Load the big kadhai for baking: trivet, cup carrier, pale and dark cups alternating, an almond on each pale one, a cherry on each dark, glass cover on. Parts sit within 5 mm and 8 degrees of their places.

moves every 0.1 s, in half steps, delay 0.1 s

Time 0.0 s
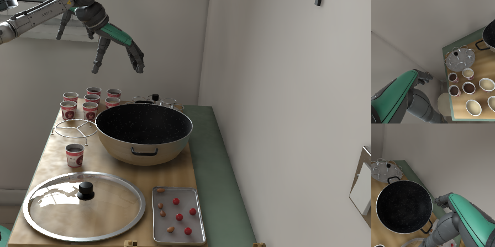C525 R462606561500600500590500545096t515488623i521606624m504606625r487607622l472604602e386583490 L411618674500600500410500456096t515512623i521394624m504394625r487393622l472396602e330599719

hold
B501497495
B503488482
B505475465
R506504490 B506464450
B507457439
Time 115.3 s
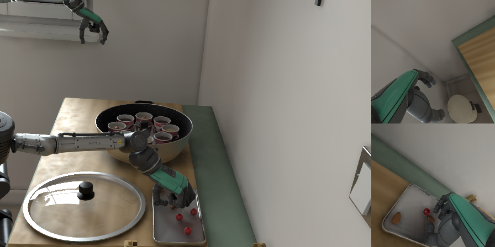C525 R509681513505600500600495499015t518526607i517568608m507543574r490540566l479539559e410617468 L418633718500600500407500464062t515492625i524414626m507415625r490459566l479461559e313602702

hold
R499506502500496500500
R500512504500494500500t500503500i500497500
R500512504t500505500i501495500
R501506503500498500500i501495500
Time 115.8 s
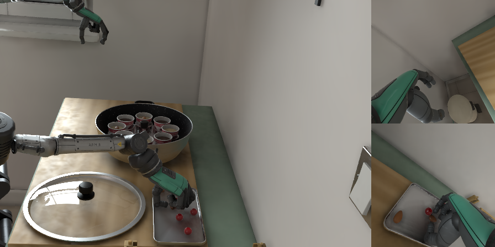C525 R509683513505600501600495502013t518527607i517566608m507543574r490540566l479539559e410618468 L418633718500600500407500464062t515492625i524414626m507415625r490459566l479461559e313602702

Rt500503500i501495500
Rt500502500i500495500
Rt500502500i500495500
Rt500502500i500495500
Rt500503500i501495500
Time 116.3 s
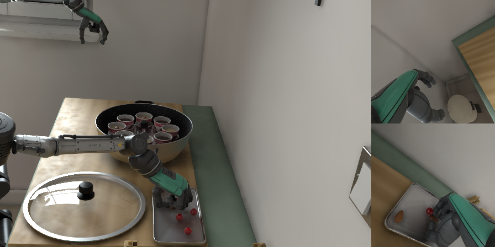C525 R509683514505600501600495502004t518532606i518558608m507543574r490540566l479539559e411618468 L418633718500600500407500464062t515492625i524414626m507415625r490459566l479461559e313602702

Rt500499500i500499499
Rt500502499i500498498m500500498r500500499l500500499
Rt500503498i500497497m500500497r500500497l500500497
Rt501504499i501496499m500500497
Rm500500497r500500497l501500497
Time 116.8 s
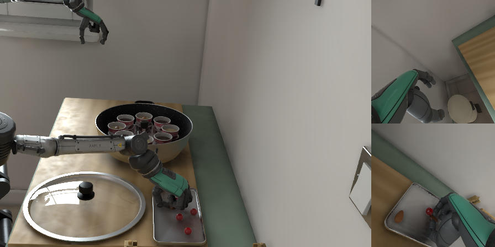C525 R509683514505600501600495502002t518534606i518557607m507544572r490540564l479539558e411618468 L418633718500600500407500464062t515492625i524414626m507415625r490459566l479461559e313602702

Rm500500497r500500497
R500500500i500496498m500500497l501501498
R500492500t500502499m500500497r500500497l500501498
R500482500
R501460498i501496498m500500497r500501498l500501498
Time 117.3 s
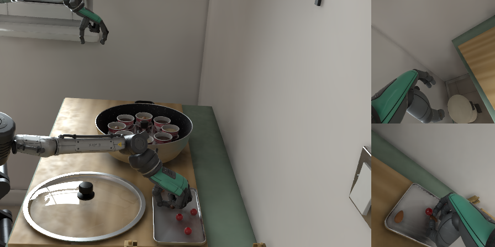C525 R509682514505600501600495502002t518534606i518557608m507544567r490540560l479540554e410618468 L418633718500600500407500464062t515492625i524414626m507415625r490459566l479461559e313602702

R499442502
R497424521500498500500
R497414542m500501499r500501499e511486504
R494422566500498500500
R495436585501496498500
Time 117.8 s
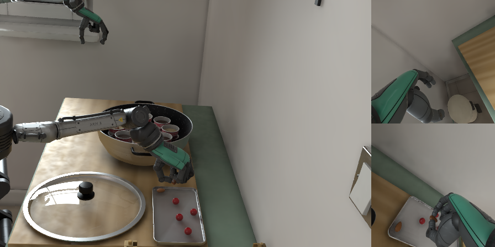C525 R508664519506600500600494503002t518534606i519557608m507544564r490541558l479541553e411614468 L418633718500600500407500464062t515492625i524414626m507415625r490459566l479461559e313602702

R494450598
R492460602501498498500
R490470605499496497500
R491478608499496497500
R492484611501496498500e545520565
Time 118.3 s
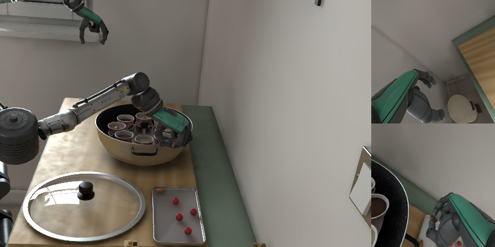C525 R506653546508600501600492506002t518534606i519557608m507545564r490542558l479541552e421620478 L418633718500600500407500464062t515492625i524414626m507415625r490459566l479461559e313602702

R493488609
R491494608501498498500
R490502610501496498500
R490508605500496496500
R492512597
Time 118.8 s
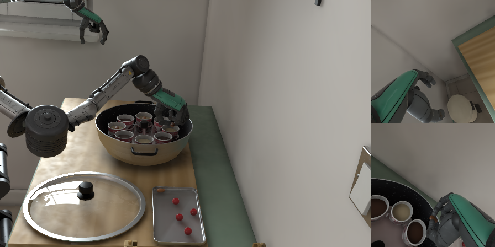C525 R504651575509600501599491509002t518534606i519557608m507545564r490542558l479541552e432626497 L418633718500600500407500464062t515492625i524414626m507415625r490459566l479461559e313601702

R493518577501498498500
R495518553e509504540
R498512527
hold
R498502499
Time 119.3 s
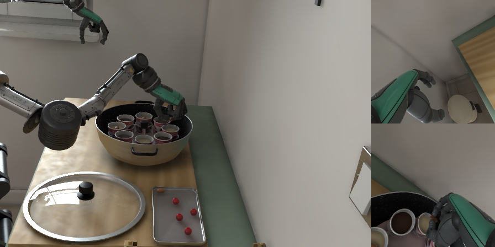C525 R503654590510599502599490510002t518534606i519557608m507545564r490542558l479541552e436628511 L418633718500600500407500464062t515492625i524414626m507415625r490459566l479461559e313601702

hold
hold
hold
R503514499
R504528498i500497499r500501499
R504530498t500501500i500499500r500501500
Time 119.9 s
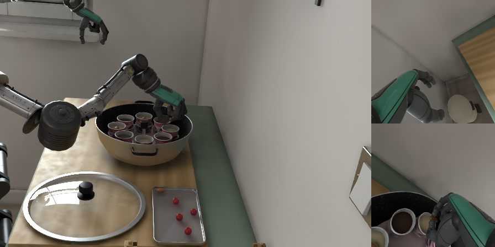C525 R503655590510599502599490510002t518534606i519557608m507545564r490542558l479541552e436629511 L418633718500600500407500464062t515492625i524414626m507415625r490459566l479461559e313601702

R501522498t500499500i500501500r500499500
Rt500498500r500499500
Rt500498500i500502499
Rt500497500i500502499
Rt500494501i499507500m500500502r500500501l500500501
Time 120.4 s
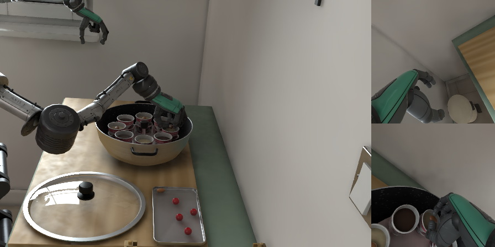C525 R503660590510599502599490510005t518532606i518559608m507545564r490541558l479541552e435631511 L418633718500600500407500464062t515492625i524414626m507415625r490459566l479461559e313601702

Rt499495500i499507500m500499505r500499504l500498503
Rt499498500m500499507l501497503
R501496498m499500506l501498503
R500484488m499500505r500500502l500500502
R498472476498498499500t500499500i500501500r500500502l500500502
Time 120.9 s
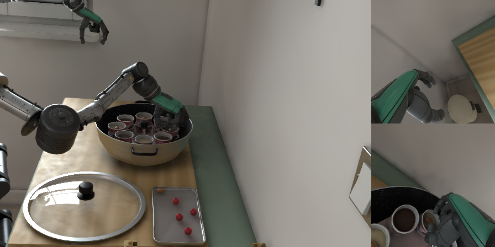C525 R503660590510599502599490510013t517527607i517566608m506544571r490540562l479538556e435630511 L418633718500600500407500464062t515492625i524414626m507415625r490459566l479461559e313601702

R496466459498486499500t500499500m500500502r500500502
R496468447500476500500r500500502l500500502
R496474442499468502500r500500502
R496482442499464502500
R497488445499464502500r500500501l500501501
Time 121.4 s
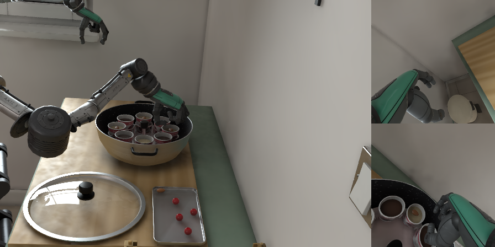C525 R503653579510599502596489526015t517526607i517567608m506544574r490540565l479538559e432627499 L418633718500600500407500464062t515492625i524414626m507415625r490459566l479461559e313601702

R497492450499464502500
R497496450499464502500
R496500451499464502500
R497500452500464500500e477478459
R497504452500464500500
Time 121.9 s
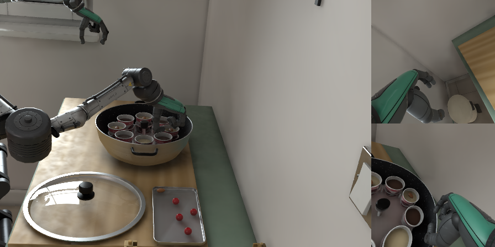C525 R502651565508600504582491556015t517526607i517567608m506544574r490540566l478539560e425623484 L418633718500600500407500464062t515492625i524414626m507415625r490459566l479461559e313601702

R499506453499464502500
R498508455499462502500
R497510457499462502500
R497512457499464502500
R497516457499464502500
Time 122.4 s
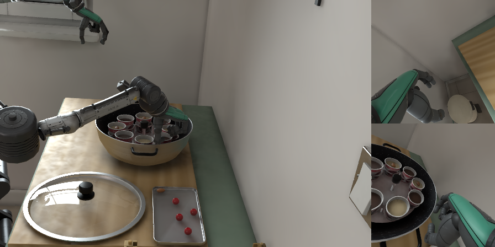C525 R501653553506600506559492580015t517526607i517567608m506544574r490540566l478539560e421619478 L418633718500600500407500464062t515492625i524414626m507415625r490459566l479461559e313601702

R497518457500462500500
R498522460499462502500
R497524461497464501500
R499528462497464501500
R499534462499464502500
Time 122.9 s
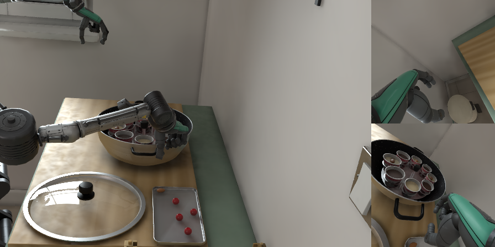C525 R500659542503600507529493595015t517526607i517567608m506544574r490540566l478539560e421621478 L418633718500600500407500464062t515492625i524414626m507415625r490459566l479461559e313601702

R497540466500462500500
R497544468498464499500
R499546474497468501500
R498540480499472502500
R497526489
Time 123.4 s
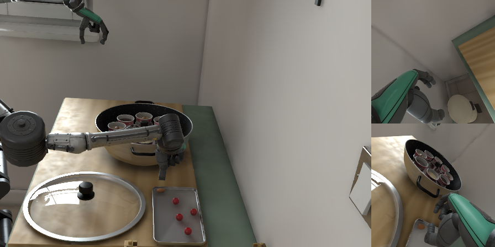C525 R500669533501600506497494600015t517526607i517567608m506544574r490540566l478539560e424624484 L418633718500600500407500464062t515492625i524414626m507415625r490459566l479461559e313601702

hold
R500500500498498499500
R500498500
R500498500500500500500
R501502498
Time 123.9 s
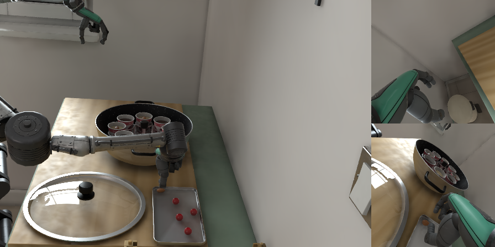C525 R500673532500600506489494599015t517526607i517567608m506544574r490540566l478539560e426625486 L418633718500600500407500464062t515492625i524414626m507415625r490459566l479461559e313601702

R503518499
R503534499499498502500
R503538499
R502532497
R502520489
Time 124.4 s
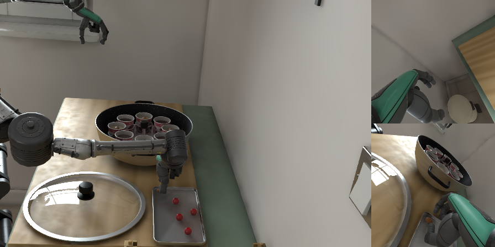C525 R500678532499600506488494599015t517526607i517567608m506544574r490540566l478539560e426627488 L418633718500600500407500464062t515492625i524414626m507415625r490459566l479461559e313601702

R500510484
R502504480
R503502479
R503502479
R501502478
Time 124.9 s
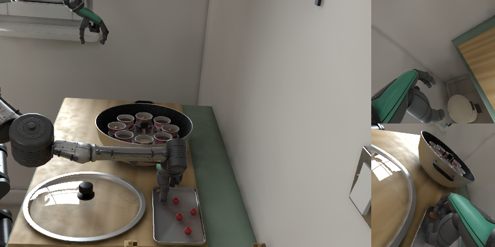C525 R501682528499600506488494599015t517526607i518567608m506544574r490540566l478539560e426628489 L418633718500600500407500464062t515492625i524414626m507415625r490459566l479461559e313601702

R501502478
R501500482
R499492497
R498486511e500490493
R498490511
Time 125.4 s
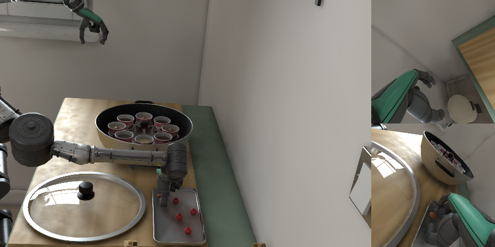C525 R501682523499600506488494599015t517526607i518567608m506544574r490540566l478539560e426627488 L418633718500600500407500464062t515492625i524414626m507415625r490459566l479461559e313601702

hold
hold
hold
R499508502498504499500
R495514504499508497500t500503500i500497500
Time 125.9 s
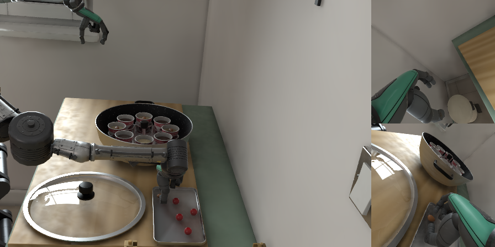C525 R501681525499600506489494599015t517526607i518567608m506544574r490540566l478539560e426626488 L418633718500600500407500464062t515492625i524414626m507415625r490459566l479461559e313602702

R496512502501508498500t500505500i500495500
Ri500495500
R498504499t500503500i500495500
Ri501495500
Rt501502500i501495500
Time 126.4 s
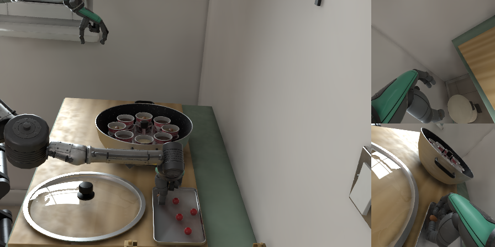C525 R501683525500600506493494600007t517531606i518561608m506544574r490540566l478539560e425627486 L418633718500600500407500464062t515492625i524414626m507415625r490459566l479461559e313601702

Rt501502500i501495500
Rt500503500i500495500
R500502500t500499500i500499499
Rt500502499i500497498m500500498r500500499l501500498
Rt501503498m500500497r500500497
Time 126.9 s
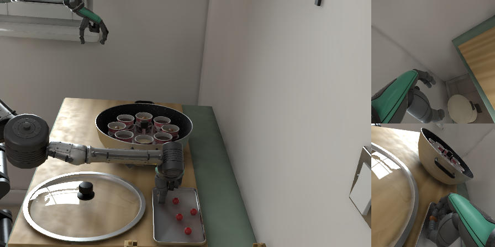C525 R501683525500600506493494600003t517532606i519557608m506544574r490540566l478539560e424627486 L418633718500600500407500464062t515492625i524414626m507415625r490459566l479461559e313601702

Rt501504499i501496499m500500497l501500497
Rt500503499i501496498m500500497r500500497
Rm500500497r500500497l500500498
R500500500m500500497l500500498
R500492500m500500497r500500497l500500498
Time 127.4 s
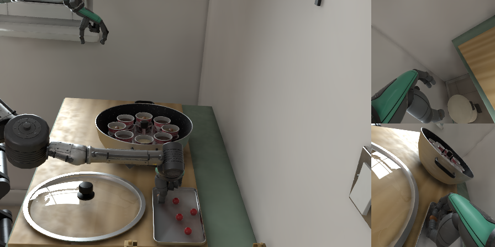C525 R501683525500600506493494600002t518534606i519557608m506544569r491540561l479539556e425627486 L418633718500600500407500464062t515492625i524414626m507415625r490459566l479461559e313602702

R500482500
R500460500500502500500m500500497r499501498l500501498
R498442503500506500500
R495420513500518500500
R489408526503528499500m500501499r500501499l500501499
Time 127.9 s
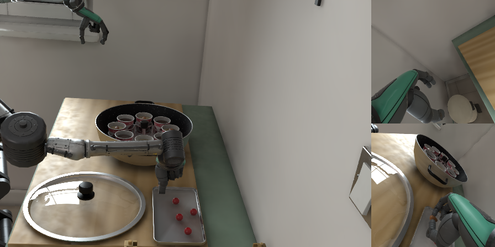C525 R500673526501600505496495600002t518534606i519557608m506544565r490541558l478540553e424625483 L418633718500600500407500464062t515492625i524414626m507415625r490459566l479461559e313602702

R483410541503534499500
R477422556504538500500
R472440569504538500500
R468454579504538500500e482474476
R467472585504538500500
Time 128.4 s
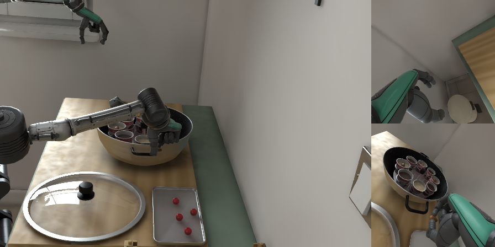C525 R495653540503600507529492595002t518534606i519557608m506545564r490541557l478541552e417618473 L418633718500600500407500464062t515492625i524414626m507415625r490459566l479461559e313601702

R467484589504538500500
R465500593504536500500
R465512588503534499500
R471522571503528499500
R481524549503518499500
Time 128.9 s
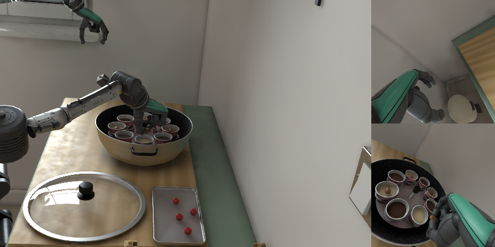C525 R486652563506599508558490581002t518534606i519557608m506545564r490541557l478541552e417617473 L418633718500600500407500464062t515492625i524414626m507415625r490459566l479461559e313602702

R490516525502510501500
R498506508
hold
hold
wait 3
R498502499
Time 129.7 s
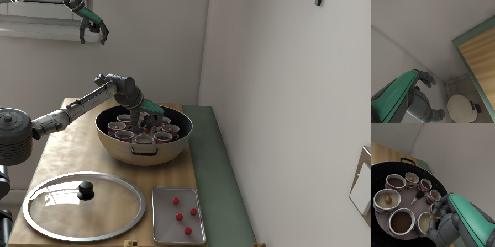C525 R484655568506599509563489577002t518534606i519557608m506545564r490541557l478541552e418620475 L418633718500600500407500464062t515492625i524414626m507415625r490459566l479461559e313602702

hold
hold
hold
R503514499
R505526499i500497499r500501500
R504530498t500501500i500499500
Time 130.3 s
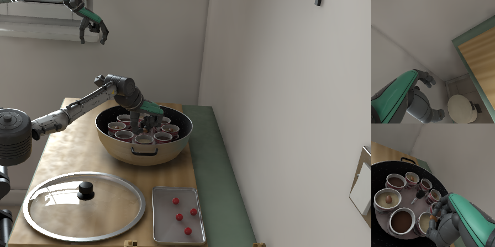C525 R484656568506599509563489577002t518534606i519557608m506545564r490541557l478541552e418620475 L418633718500600500407500464062t515492625i524414626m507415625r490459566l479461559e313602702

R503522499t500499500i500501500r500499500
R500512500t500498500r500499500
Rt500498500i500502499
Rt500497500i500502499
R500496500t500495500i499507500m500500502r500500501l500500501
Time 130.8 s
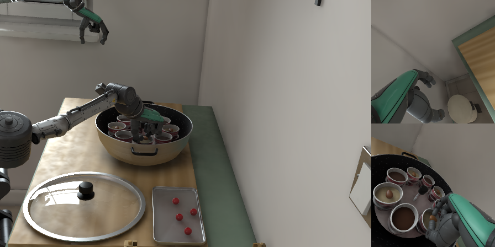C525 R484661568506599509563489577005t518532606i519559608m506545564r490541558l478541552e418621475 L418633718500600500407500464062t515492625i524414626m507415625r490459566l479461559e313602702

Ri499507500m500499505r500499504l501498503
R500498500m500500506l501498503
R500496500m500500506r500498503l500499502
R500482500m500499505r500500502l500500502
R500466500r500500502
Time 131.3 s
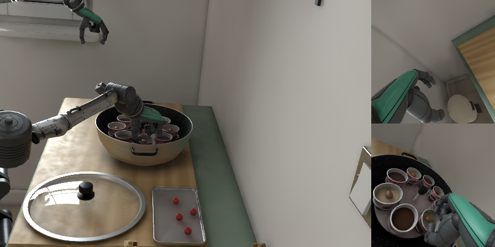C525 R485661568506599509563489577013t518527606i518566608m506544571r490540561l479539555e418621475 L418633718500600500407500464062t515492625i524414626m507415625r490459566l479461559e313602702

R498456499m500500502r500500502l500500502
R498454499r500500502l500500502
R500468500r500500502
Rl500500502
Rr500501501
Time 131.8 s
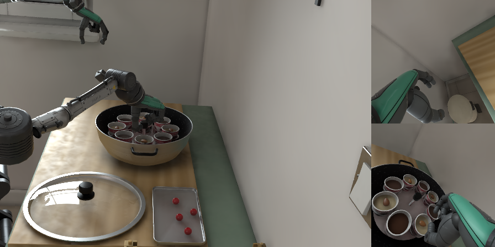C525 R484651568506599509563489577013t518527606i518567608m506544574r490539565l478539558e419619476 L418633718500600500407500464062t515492625i524414626m507415625r490459566l479461559e313602702

Rl501500501
hold
Rt500498504i499504506
Rt500488514i497516515
Rt499474518i497529516
Rt500469512i499532508
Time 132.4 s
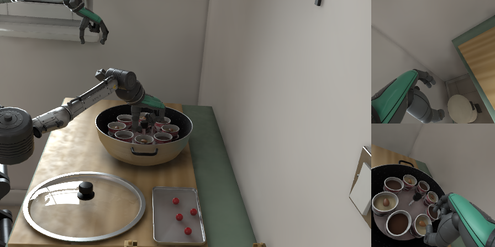C525 R484651568506599509563489577027t518520617i515579620m506544574r490540566l479539560e419619476 L418633718500600500407500464062t515492625i524414626m507415625r490459566l479461559e313602702

Rt499475503
Rt498487499
Rt498494498
hold
hold
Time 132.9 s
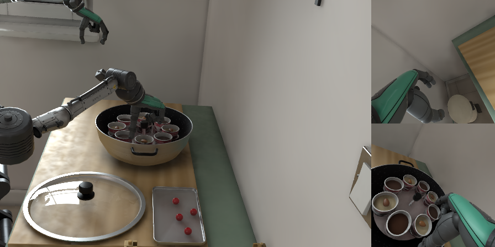C525 R484651568506599509563489577070t516489623i515605624m506544574r490540566l479539560e419619476 L418633718500600500407500464062t515492625i524414626m507415625r490459566l479461559e313602702

hold
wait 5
R506488490
R512478475t499509502i500493502
R525480452500508500500t499514502i500487502
R536492430500516500500t500516501i500485501
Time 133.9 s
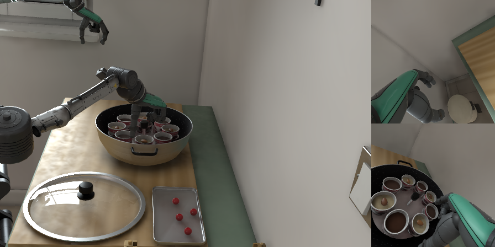C525 R486649565506599509563489577069t515490623i515604624m506544574r490540566l479539560e418618475 L418633718500600500407500464062t515492625i524414626m507415625r490459566l479461559e313602702

R543504417499524502500t500512500i500489500
R546514411497530501500t500511500i500490500
R546522411497534501500t500512500i500489500
R545528413497536501500t500513500i500489500
R543536414497536501500t500510500i500489500
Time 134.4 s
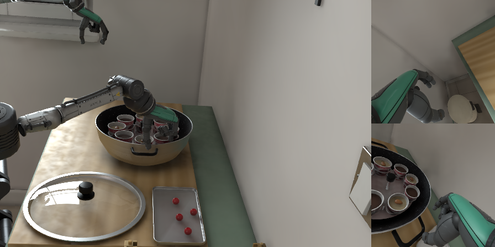C525 R497651544507600506579491561036t515512625i515582626m506544574r490540566l479539560e413613469 L418633718500600500407500464062t515492625i524414626m507415625r490459566l479461559e313602702

R543540417499536502500t500508500i500494500
R540546422499534502500t500502500i500494500
R536550433498528499500t500503500e498500499
R526548450498520499500t500502499i500495499
R517536466498514499500t501507498i501491498m500500497r500500497l500500497
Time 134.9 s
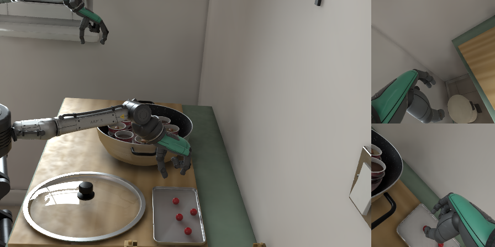C525 R508662523506600503594493534020t515522625i515571626m506544574r490540566l479539560e411613467 L418633718500600500407500464062t515492625i524414626m507415625r490459566l479461559e313602702

R507524483497508501500t500501500i500499500m500499500r500500501l500499500
Ri500502501m500500501l500500501
Ri499504501
hold
hold
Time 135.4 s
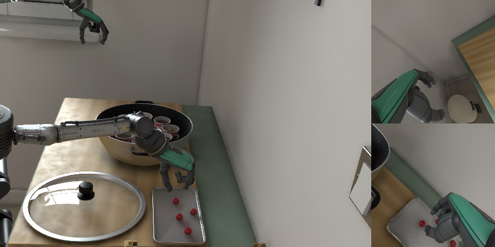C525 R511668518507600502596493527017t515525624i515569626m506544574r490540566l479539560e411614468 L418633718500600500407500464062t515492625i524414626m507415625r490459566l479461559e313602702

hold
R500498500
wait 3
R497512501
R496526502
R498534503503500499500
R499536502t500504500i500496500
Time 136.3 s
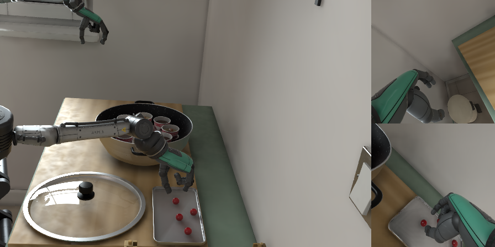C525 R510670519507600502596493527017t515525624i515569626m506544574r490540567l479539560e411614468 L418633718500600500407500464062t515492625i524414626m507415625r490459566l479461559e313602702

R498532499t500506500i500494500
R498522499i500494500
R499512502t500505500i501493500
R499506502t500504500i501493500
Rt500504500i501493500
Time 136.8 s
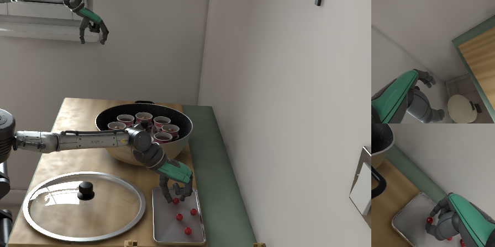C525 R510677519507600503596493527008t515531624i515562626m506544574r490540567l479539560e411616468 L418633718500600500407500464062t515492625i524414626m507415625r490459566l479461559e313602702

Rt500503499i500495498m500500499r500500499l500500499
Rt500504499m500500497r500500497l500500498
R501502498l500500497
Rm500500497r500500497
Rm500500497r500500497l500500498
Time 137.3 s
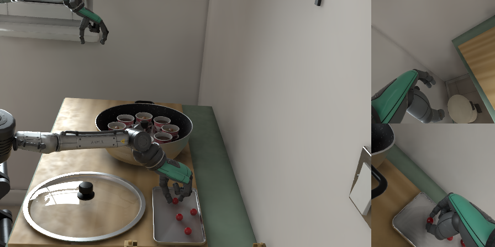C525 R510677519507600503596493527006t515531625i516560625m506544572r491540564l479539558e411616468 L418633718500600500407500464062t515492625i524414626m507415625r490459566l479461559e313602702

R500500500
R500492500
R500480500
R497462505
R492446514
